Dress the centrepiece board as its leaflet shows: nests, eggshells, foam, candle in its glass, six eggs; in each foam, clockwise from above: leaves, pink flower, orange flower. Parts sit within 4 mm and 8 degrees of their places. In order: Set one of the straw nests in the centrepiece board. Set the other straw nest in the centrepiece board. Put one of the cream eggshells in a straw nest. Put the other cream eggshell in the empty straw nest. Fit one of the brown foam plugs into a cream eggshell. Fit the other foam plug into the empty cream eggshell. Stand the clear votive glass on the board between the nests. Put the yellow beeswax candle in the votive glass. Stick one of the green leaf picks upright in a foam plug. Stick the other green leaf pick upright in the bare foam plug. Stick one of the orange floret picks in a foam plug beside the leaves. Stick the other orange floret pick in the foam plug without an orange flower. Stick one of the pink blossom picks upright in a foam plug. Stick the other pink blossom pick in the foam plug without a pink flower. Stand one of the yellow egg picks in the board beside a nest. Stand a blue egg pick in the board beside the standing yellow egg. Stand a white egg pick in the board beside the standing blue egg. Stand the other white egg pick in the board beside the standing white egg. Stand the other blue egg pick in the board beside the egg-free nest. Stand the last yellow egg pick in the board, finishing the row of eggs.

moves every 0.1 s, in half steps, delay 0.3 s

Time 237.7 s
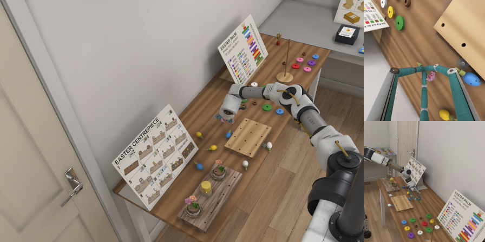C545 R525833589493582557463551422002t500494699i506503699m493504699e586725494

R490396457500464464500
R489394451499456458500
R488404441498450452500i494499498
R486416431497448448500
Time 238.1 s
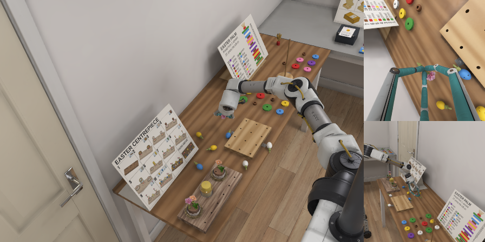C545 R524816583497582557485556418002t500494699i506504699m493505699e591715496

R482434422497446446500
R481448416495444446500e487474498
R481460414492444445500e484492499
R480468412490444445500
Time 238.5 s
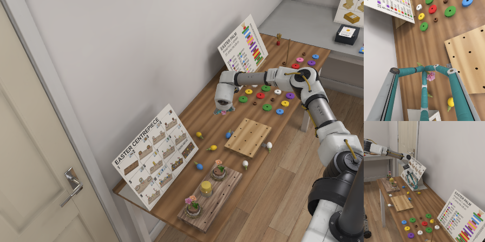C545 R522804573503583555524553419002t500494699i506504699m493505699e593705495

R480478410490442443500
R478484410488442443500
R480488410486442444500t500501500
R480492410482442444500
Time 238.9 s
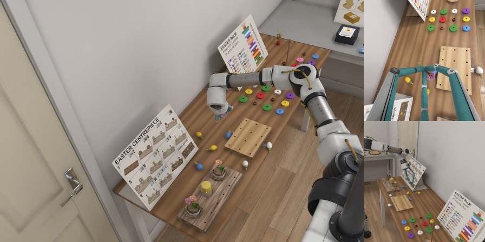C545 R519798556513583554571530436002t500494699i506504699m493505699e590702495

R480494410480442447500
R480498410480442447500
R480500408478442447500e450508491
R479500406478442447500
